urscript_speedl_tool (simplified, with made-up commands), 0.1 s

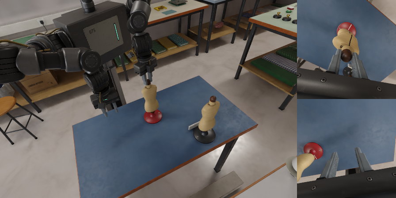R -243 557 488, 0 100 0, -91 0 -42, 41. L -60 513 644, 0 100 0, 72 0 69, 25. Base. Camera 809, -8 71 70, 99 11 0

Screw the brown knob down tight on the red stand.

right: speedl(in_tool([0.000, 0.000, 0.000, 0.00, 0.00, 0.00]), a=5)
right: rq_move(161)
left: speedl(in_tool([0.000, 0.000, 0.000, 0.00, 0.00, 0.00]), a=5)
left: rq_move(163)
set_base([0.000, 0.000, 0.00])
